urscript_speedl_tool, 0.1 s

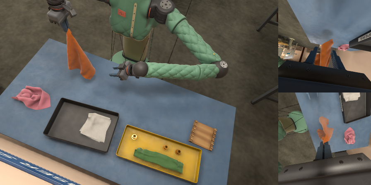R -296 654 659, 0 100 0, -34 0 -94, 2. L -75 919 601, -77 57 27, -34 0 -94, 45. Base. Camera 1089, 8 89 45, 100 -9 0

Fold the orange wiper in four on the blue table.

speedl(in_tool([0.002, 0.004, 0.000, -0.03, -0.01, -0.03]), a=5) # right
rq_move(255) # right
speedl(in_tool([0.000, 0.000, 0.000, 0.00, 0.00, 0.00]), a=5) # left
rq_move(150) # left
set_base([0.000, 0.000, 0.00])
